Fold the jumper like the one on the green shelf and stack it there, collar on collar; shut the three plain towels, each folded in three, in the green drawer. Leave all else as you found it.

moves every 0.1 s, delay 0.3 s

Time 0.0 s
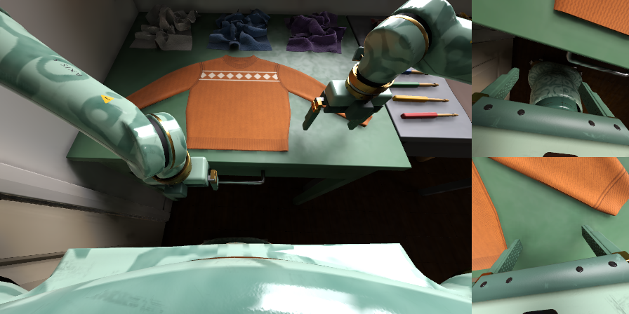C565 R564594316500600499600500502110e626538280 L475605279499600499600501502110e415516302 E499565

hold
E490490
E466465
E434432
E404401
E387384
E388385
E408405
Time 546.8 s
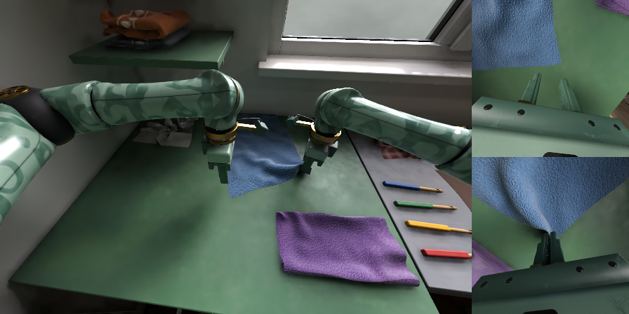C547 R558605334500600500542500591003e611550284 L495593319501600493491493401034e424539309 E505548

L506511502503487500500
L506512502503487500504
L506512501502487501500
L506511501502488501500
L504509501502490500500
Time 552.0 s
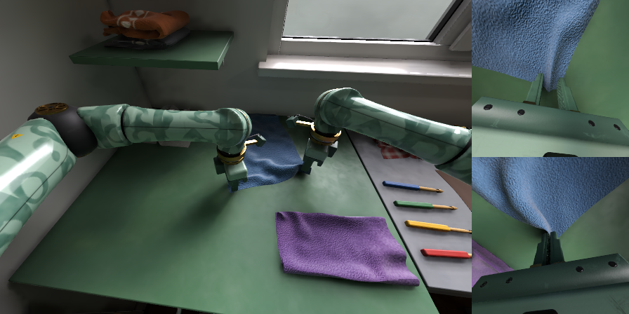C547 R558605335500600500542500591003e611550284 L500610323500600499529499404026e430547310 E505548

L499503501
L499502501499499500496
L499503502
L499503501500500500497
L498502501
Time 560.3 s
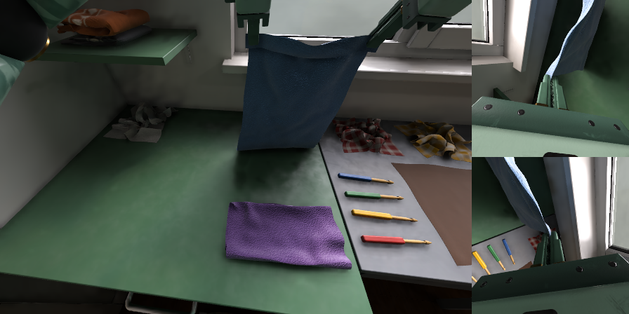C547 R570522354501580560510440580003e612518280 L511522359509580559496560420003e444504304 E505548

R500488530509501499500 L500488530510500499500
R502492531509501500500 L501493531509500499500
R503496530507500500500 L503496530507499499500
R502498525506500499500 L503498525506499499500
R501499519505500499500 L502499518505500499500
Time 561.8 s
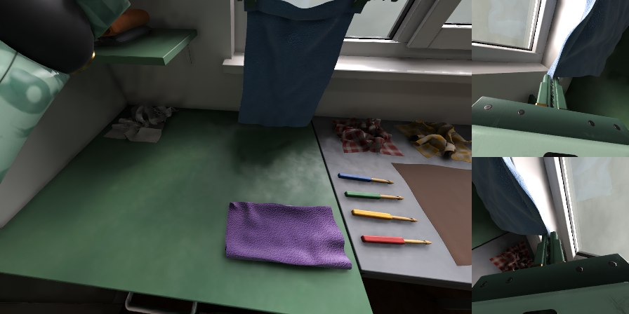C547 R570513380503565576509424564003e601520289 L511513385510565576499576435003e453508305 E505548

R498520479492499501500 L498521479492500501500
R498520475492499500500 L497520475492500501500
R498520475492500500500 L497519475492500501500
R498521477491500501500 L498520477492501501500
R498521478491499501500 L498521478492501500500
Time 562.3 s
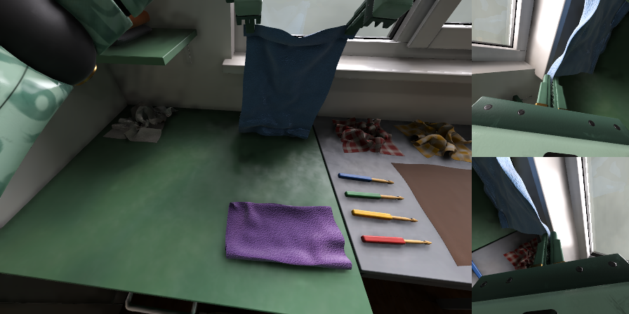C548 R570525374502573568510432572003e605524288 L511525379509573567497568426003e449512307 E505548

R498521478492499501500 L498521478492500500500
R498521477492499501500 L497521478491500501500
R498521477492500501500 L498521478491500501500e492501500
R498521478492500501500 L498521478492500501500
R497521478492499500500 L498520478492501501500
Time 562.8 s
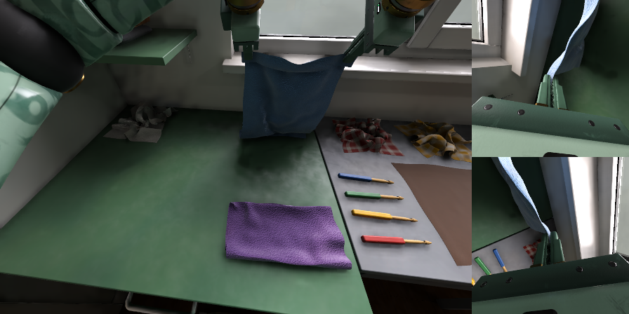C547 R569538361500583556510444582003e612528283 L510537366509583555496556417003e442516308 E505548

R498520478492499500500 L498520478492501501500
R498520478491500501500 L498520478492500501500
R498520478491500501500 L498520477491500501500
R498520478491499501500 L498520477491501501500
R498520477491499501500 L498521477491501501500
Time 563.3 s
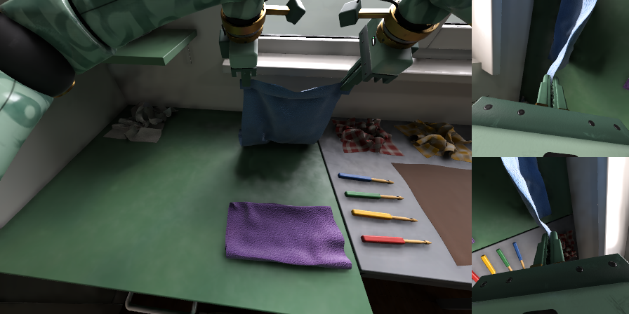C547 R568548350500589546510455589003e616529280 L509548355508589544495545411003e438517308 E505548

R497520477491499501500 L498520478491500501500
R498520477491500501500 L498520477491500501500
R498520478491500501500 L498519477491501500500
R498520477491499500500 L498519477491501500500
R498519477491499500500 L498519477491500501500
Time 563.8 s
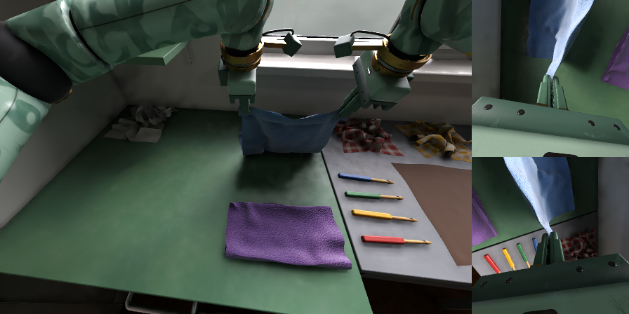C547 R567559338498595531510470595003e620531277 L508559343507595530494530405003e436520309 E505548

R498519477492500501500 L498519477492500501500
R498518477492500501500 L498519477492501501500
R498518477492499501500 L498518477492501501500
R497518477493499501500 L498518476492500501500
R498518477493500501500 L498518477493500501500
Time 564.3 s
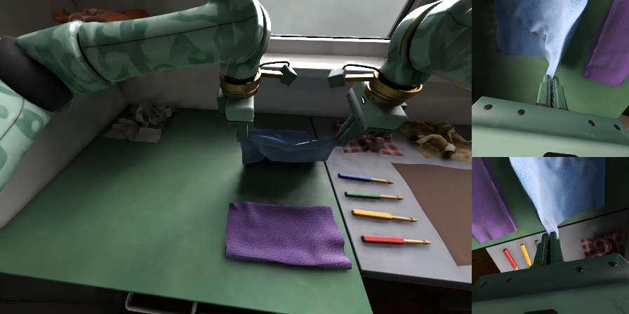C547 R566570326496599516509485598003e623534274 L507570331506599514493515401003e433524309 E505548

R498514480494500500500 L498514481494501500500
R498510486496500500500 L498509486495501500500
R499505493 L499505492
R500501497499500500500
hold
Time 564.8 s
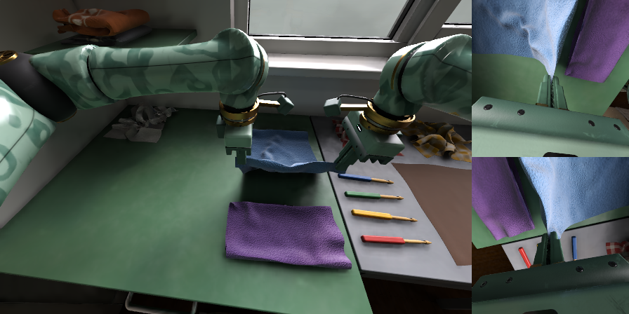C547 R565580315495600503509497600003e625537271 L506579319505600502492502400003e432528310 E505548

hold
hold
hold
R501505501498499500500 L500504502499500500500
R501510504497499501500 L499510504497500500500
R501515508495499501500 L500515508496500500500
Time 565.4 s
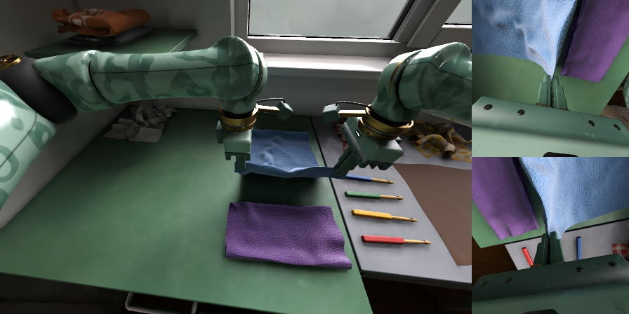C547 R565581313495600501509499600003e625537271 L506581318505600499492500400003e431529310 E505548

R501516511494499501500 L500516512495500500500
R501514515493499501500 L501514516493500500500
R502511519493500500500 L501511519493500501500
R502510520493500500500 L502510520493500501500
R501511519493500501500 L502511520493500500500
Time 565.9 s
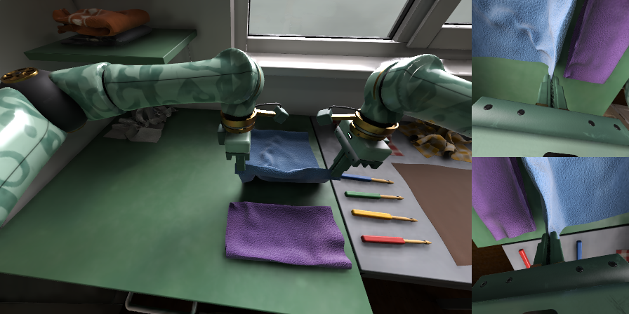C547 R565587316494600493507507599003e623541273 L506587321505600493491494401003e432534311 E505548

R501513519494500501500 L502513519493500500500
R502514518494499500500 L501515518494501501500
R502515517494499500500 L502516517494501501500
R501517515494500501500 L502517515494500500500
R501519513494500501500 L501518513494500500500
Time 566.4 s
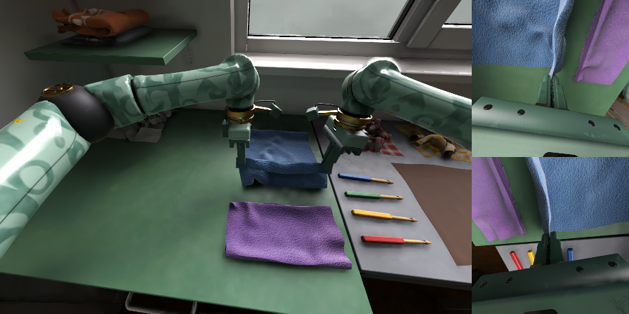C547 R566593327493598480507521598003e615543281 L507593332504598479491479403003e440540311 E505548

R501519511494500500500 L501519511494500501500
R500516508495500500500 L501516508495500501500
R500511505497500500500 L501512504497500501500
R500505502 L500506502499500500500
hold
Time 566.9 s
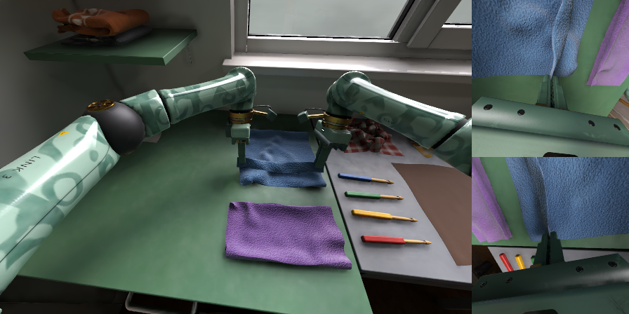C547 R567603335492594467506534594003e605548288 L507603340503594467491467406003e452546310 E505548

R500500500
hold
L500499499
R499499499500500500519 L500499499500500500520
hold
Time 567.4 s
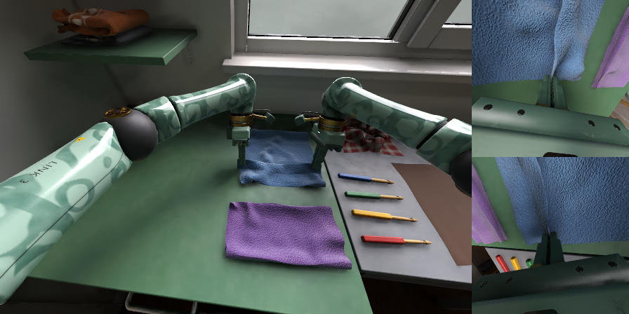C547 R567606336492593464506536593003e602550290 L507606341502593464491464407003e456548310 E505548

hold
hold
hold
hold
hold
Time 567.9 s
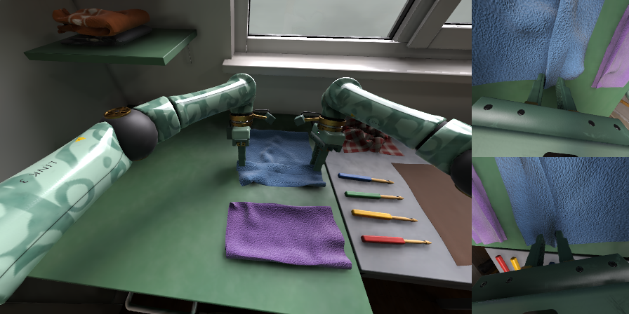C547 R567607336492593464506536593022e602550290 L507606341502593464491464407023e456548310 E505548

hold
R501499504501500500500 L500499504
R501498509502500499500 L501499508502500500500
R501497513504500499500 L502497512504500500500
R501494515506500499500 L501495514505500500500
R501490513508500499500 L502490512508500499500
R501486509510500499500 L501486510510500499500
R501484505511501499500 L500484506511500499500
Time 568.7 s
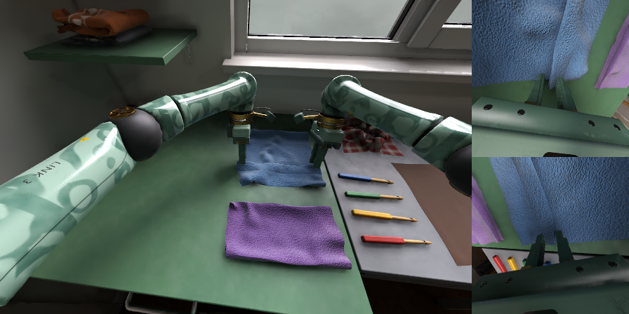C548 R567606340493594467506533594022e600550291 L508606345502594466491467406023e459548309 E505548

R500484501510501499500 L500484501511499499500
R500483498510500500500 L499483498510499499500
R500483496510500499500 L499483496510499499500
R500486494508501499500 L500486495508500499500
R499490494506501500500 L499490494505500500500
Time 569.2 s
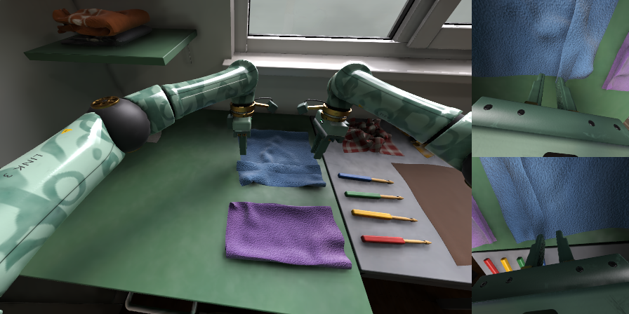C547 R567599344494598484507517598022e604547289 L508599349504599483491484402023e452543311 E505548

R499495496 L499495496503500500500
hold
hold
hold
L491499498502500500500
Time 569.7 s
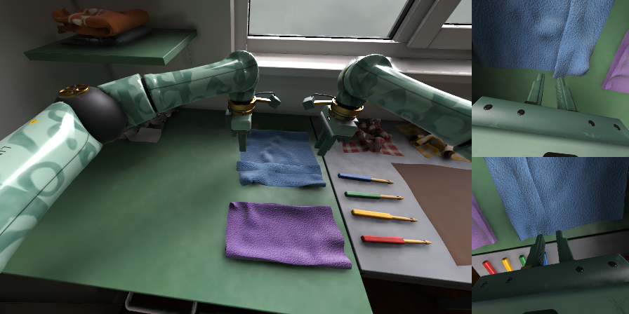C547 R567593342495600497508503600022e611545284 L508593347504600496491497400023e444540311 E505548

L480499498504499500496
L467499500507499499500
L459499501509500499497
L455499502510500500500
L455499503511499500500
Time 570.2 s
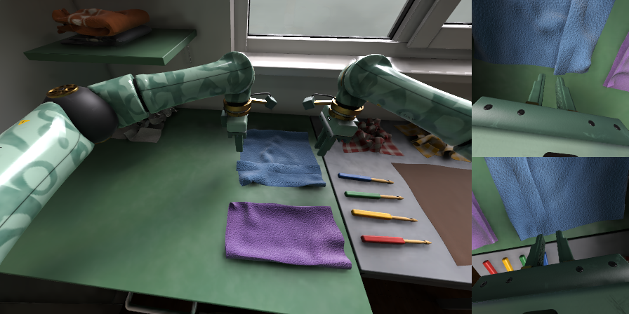C547 R567593342494600497508504600022e611545284 L504593347505600499492500400019e439539311 E505548

L456500504510499500500
L456500505510499500495
L456500506509499500500
L455500507508500501500
L455503509507500501500
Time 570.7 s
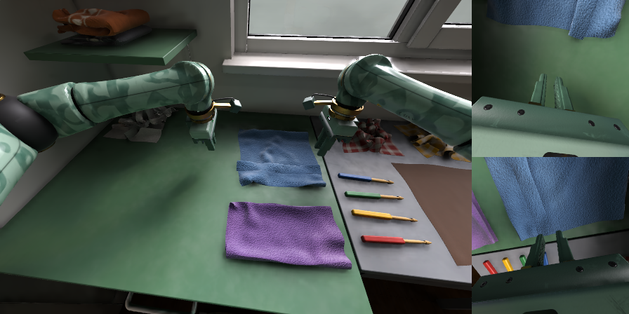C547 R567593342494600497508504600022e611545284 L481593348506598518493518402016e414541306 E505548

L455504512507500501500
L456505514507500501500
L457505515507499501496
L458506516507499501500
L460507517507500500500
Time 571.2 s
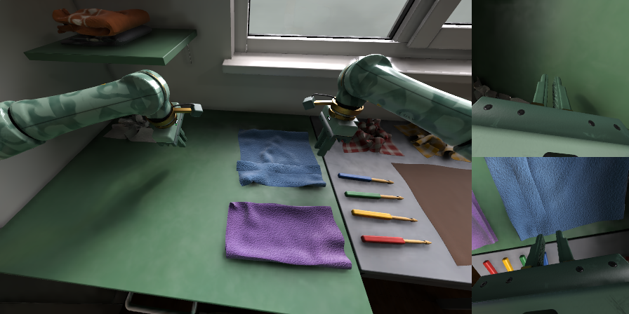C547 R567593342494600497508504600022e611545284 L457595352505594533493533406011e394545294 E505548

L463508519506500500500
L466510521504500500495
L469513525
L472514529
L479512526
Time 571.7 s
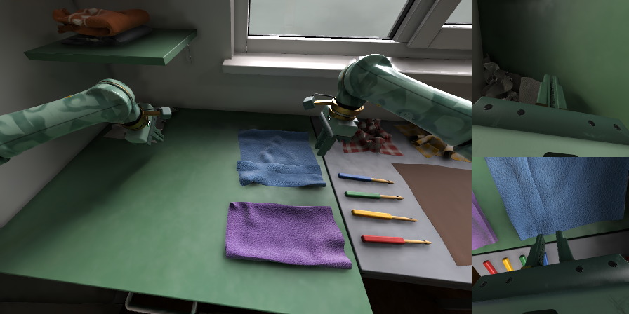C547 R567593342494600497508504600022e611545284 L435599362504590543493544410003e384548284 E505548

L486509519
L494504510
hold
hold
L500499499
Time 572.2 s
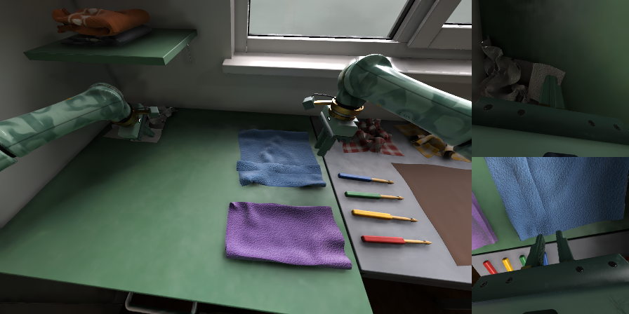C548 R567593342494600497508504600022e611545284 L422605375504589544493545411000e387551286 E505548

L499500500
L499504501
L499507501500499501500
L499505500
hold
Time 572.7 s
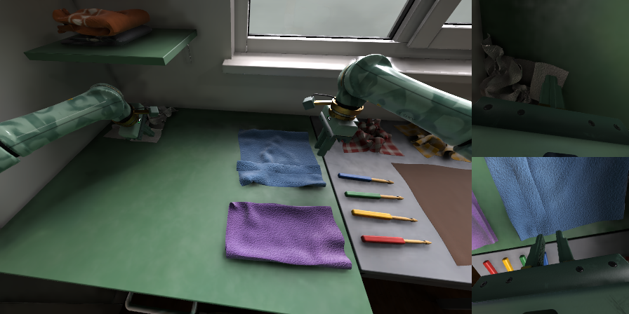C547 R567593342494600497508504600022e611545284 L421606376504589545493545411000e387552286 E505548

hold
hold
L500501500
L500502500
L500502499
L500502499
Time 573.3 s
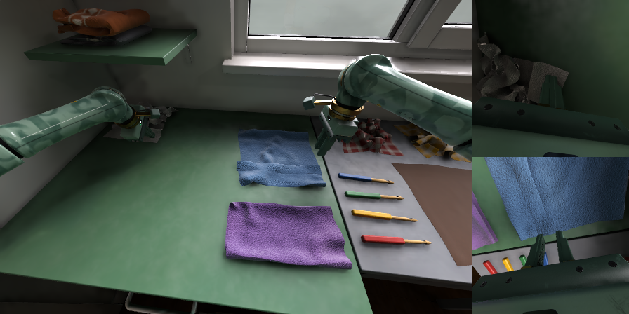C547 R567593342494600497508504600022e611545284 L421608376503589545493545411000e388553287 E505548

L500502499
hold
L500500500
L500500500
hold
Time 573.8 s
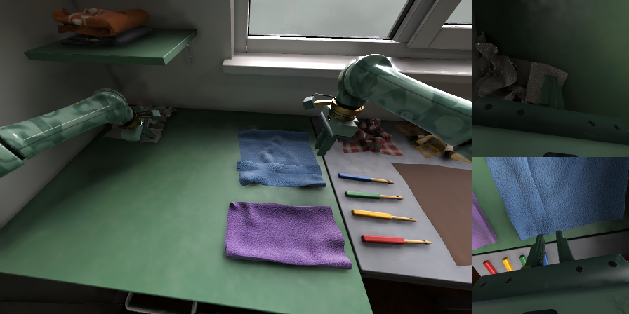C547 R567593342494600497508504600022e611545284 L421609376503589545493545411000e388553287 E505548

hold
L501500498
L503501496
L506501494
L509501492
L511502490
L512502488
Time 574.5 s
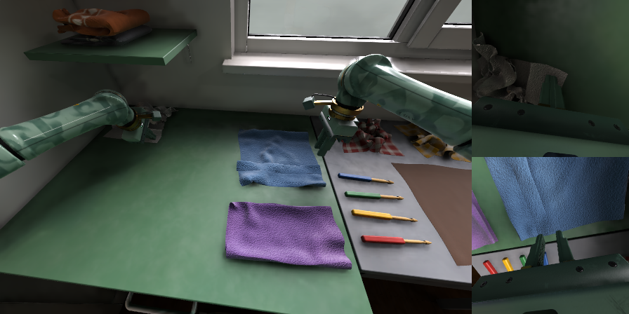C547 R567593342494600497508504600022e611545285 L422610375503589545493545411000e387553286 E505548

L513502487
L514502487
L515502486
L515502486
L514502487
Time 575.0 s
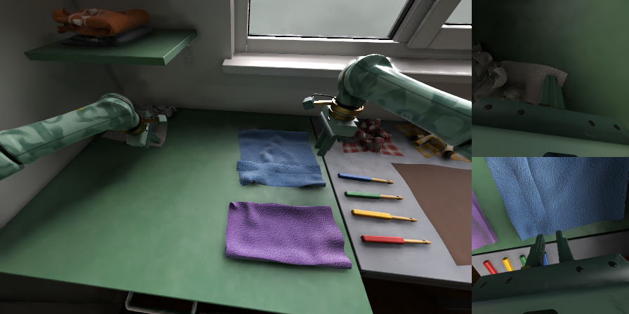C547 R567593342494600497508504600022e611545285 L428610370503589545493545411000e386554285 E505548

L514502487
L514502487
L513502487
L510502490
L505502495
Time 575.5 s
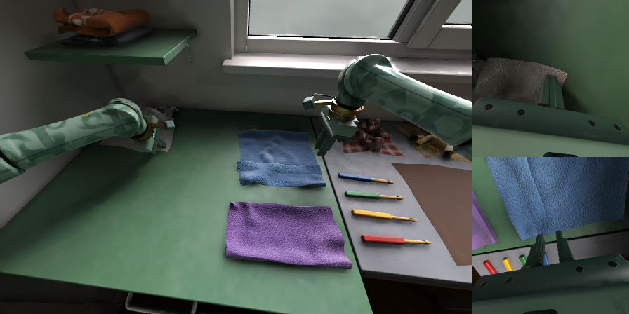C547 R567593342494600497508504600022e611545285 L435610363503589545493545411000e386554285 E505548

hold
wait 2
L504502498
L508502497
L514502496
L518502495
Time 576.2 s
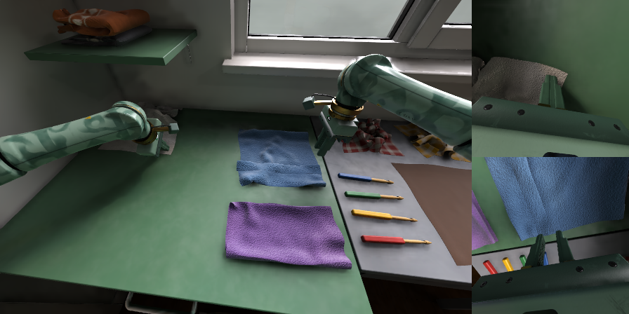C547 R567593342494600497508504600022e611545285 L439610360503589545493545411000e386554285 E505548

L520502493
L521502493
L521502492
L521502492
L521502492
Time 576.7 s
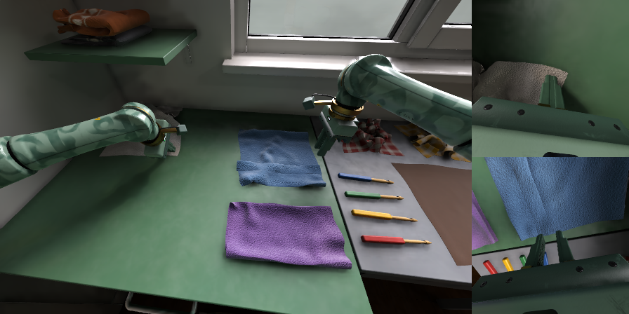C547 R567593342494600497508504600022e611545285 L446610358503589545493545411000e389555287 E505548

L521502492
L520502492
L520502491
L520502491
L521502490
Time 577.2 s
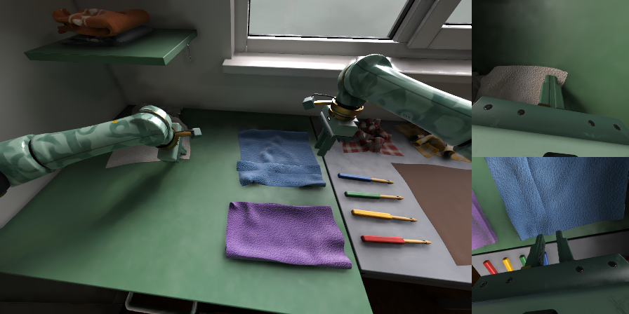C547 R567593342494600497508504600022e611545285 L456610355503589545493545411000e394556292 E505548

L521502490
L522502489
L521502489
L519502488
L518502487
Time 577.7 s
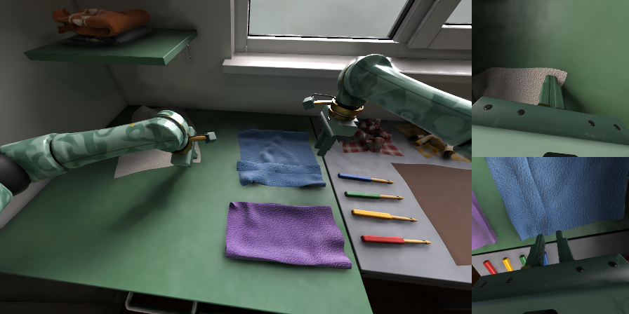C547 R567593342494600497508504600022e611545285 L467610350503589545493545411000e400557296 E505548

L517502486
L516502486
L514502486
L513502484
L512502482
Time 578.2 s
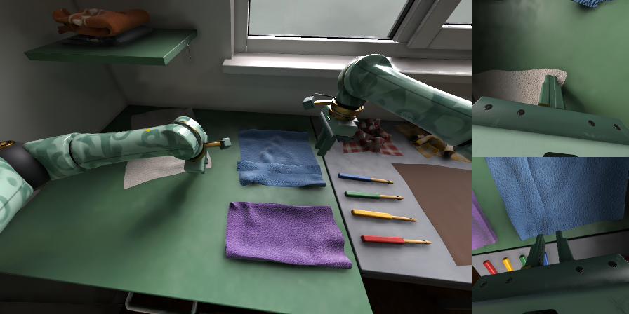C547 R567593342494600497508504600022e611545285 L477609344503589546493546411000e406558299 E505548

L511502481
L509502480
L509502479
L508502478
L506502480
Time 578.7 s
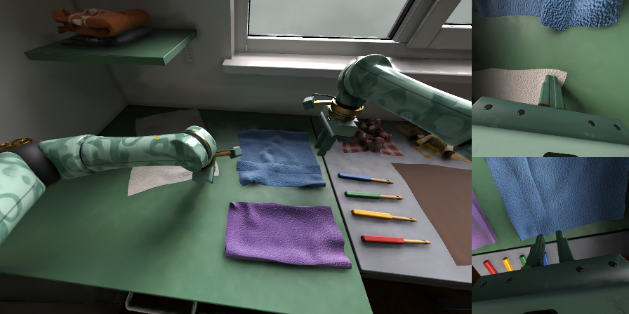C547 R567593342494600497508504600022e611545285 L484609335503589546493546411000e411559302 E505548

L504502484
L502502490
hold
L500502498
hold
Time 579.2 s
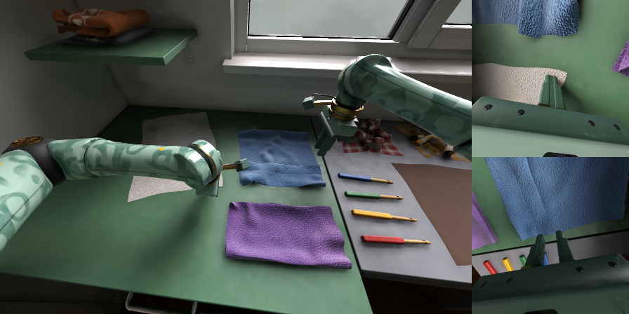C547 R567593342494600497508504600022e611545285 L487609327503589546493546411000e413559303 E505548

hold
L500495499499500500500
L499490498497500500510
L498484499494501500507
L495480500493501500509
L491480503492500500500
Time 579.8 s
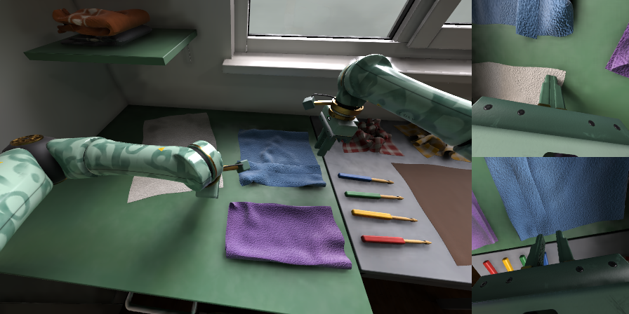C547 R567593342494600497508504600022e611545284 L487608325503589545493545411000e414558303 E505548

L487483505491500501513
L483485507490500501500
L480487508490500501503
L481489508492500501500
L486494506495500501500
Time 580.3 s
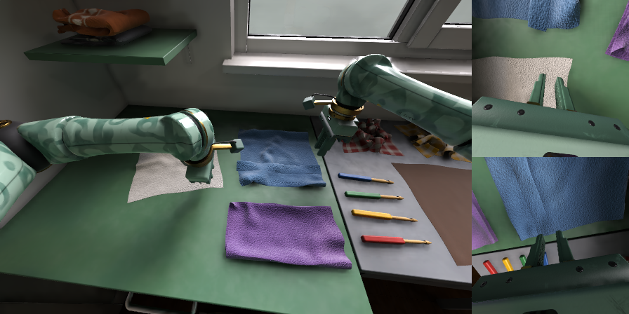C547 R567593342494600497508504600022e611545284 L483599327503595531492531405019e410550303 E505548

L493497503497500500500
hold
hold
hold
B496501505
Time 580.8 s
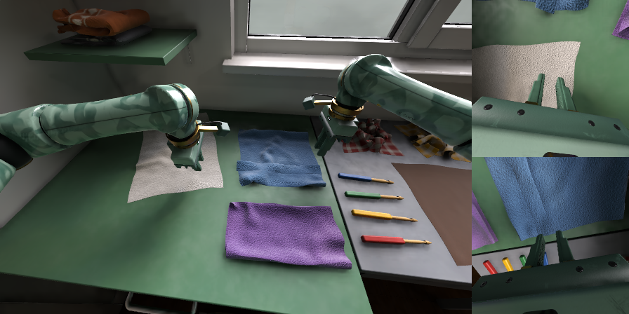C547 R567593342494600497508504600022e611545284 L475595330502598520492520402022e405546301 E505548

B486504519
B473507536
L497498497 B463509550
B457510558
B458510556
B463508549
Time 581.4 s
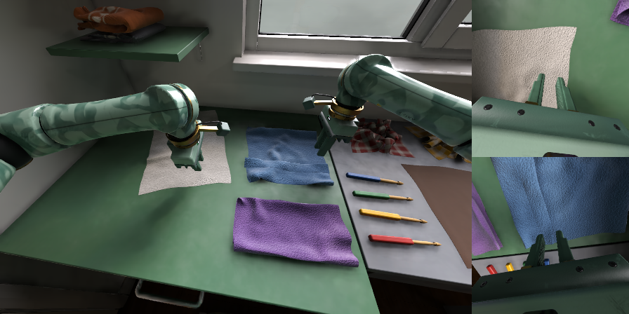C548 R567594342494600496508504600022e611545284 L475595330502598520492520402022e404546300 E505548

B475506533
B489503514
hold
hold
hold
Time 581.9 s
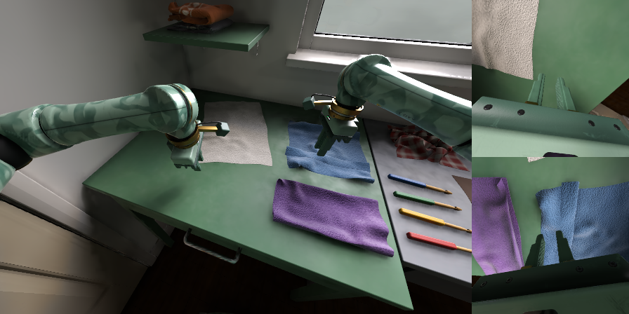C547 R567593342495600497508504600022e612545285 L476595330503598521492521402022e405547302 E505548

hold
hold
R499500500500500500503 L500500501500500500503
R490499501 L500499504499500500500
R480499503501500499506 L500499509497499500505
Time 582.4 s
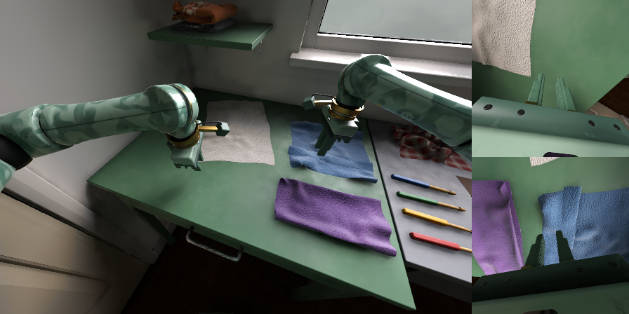C547 R567593342495600497508504600022e611545285 L475595330502598520492520402022e405546301 E505548

R469500506 L499500516495498500500
R462501508501499499505 L499501520494498500506
R461502508501499498500 L498502521493498501500
R462503507501499498506 L497503521493498501505
R465504507501500498500 L497503520494498500500
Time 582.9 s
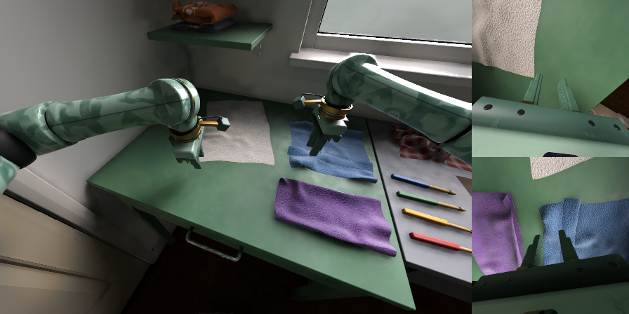C547 R559593344495600497508503600031e606545288 L475595334502599516494516401030e406546302 E505548

R467505507501500499504 L496504519494498500505
R470508506501499499500 L495506519495498500500
R473511505501499499500 L495509518496498500500
R478514504 L495510514
R485514503 L496510510
